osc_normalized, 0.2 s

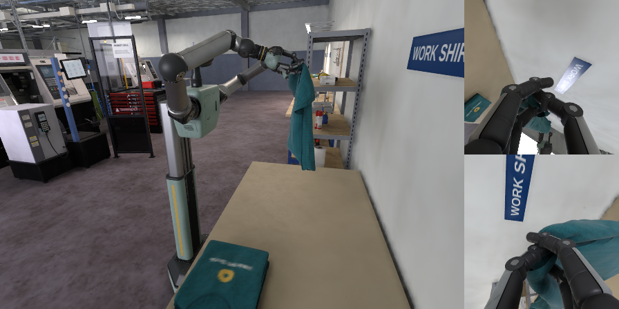R 623 -189 786, 93 20 -32, -23 -36 -91, 0, tips 0 7 141, 23 -14 139, 0 19 152, -23 -11 140. L 617 267 691, 75 -57 -32, 42 5 91, 0, tips 0 -5 139, 23 9 139, 0 -19 150, -23 7 140. Base. Camera 686 -1312 822, -29 88 -36, 95 30 -3

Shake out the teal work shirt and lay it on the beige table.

[0.060, 0.043, 0.076, -0.184, -0.064, -0.021, 1.00, 0.000, 0.000, 0.000, 0.000, 0.000, 0.000, 0.000, 0.000, 0.000, 0.000, 0.000, 0.000, 0.042, -0.078, -0.178, -0.159, 0.102, 0.051, 1.00, 0.000, 0.000, 0.000, 0.000, 0.000, 0.000, 0.000, 0.000, 0.000, 0.000, 0.000, 0.000, 0.000, 0.000, 0.000]
